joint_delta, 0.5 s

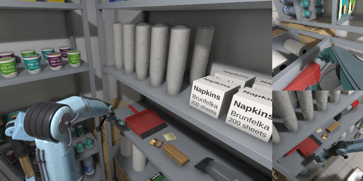R joints -39 -4 1 126 11 16 -91, 641 241 108, 72 -12 -68, -16 93 -33, 83, tips 15 -2 125, 21 95 126, 4 96 125, -12 96 122, -28 97 106. Torso joints 497. Camera 229 -498 741, 54 72 -43, 80 -60 1

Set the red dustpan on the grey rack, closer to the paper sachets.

R498524485519637369588461t500520500i500479500m500479500r500478500l501485503
